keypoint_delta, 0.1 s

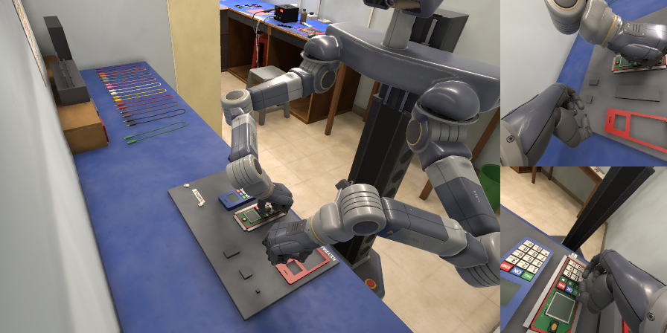R 90 643 618, -3 100 3, 86 1 51, 0, tips 17 35 106, 18 57 109, 6 45 63, -10 43 56, -22 42 51. L 100 569 407, 0 100 0, 95 0 -31, 7, tips 18 -31 106, 18 -63 107, 7 -43 74, -10 -40 66, -22 -39 60. Base. Camera 673, 3 61 79, 100 -4 0

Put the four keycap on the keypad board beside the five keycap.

R500501500504499504497499499t501505498i500495498m500500500r500500500l500500500 L500500500500500500500500500t500500501i500500500m500500500r500500500l500500499
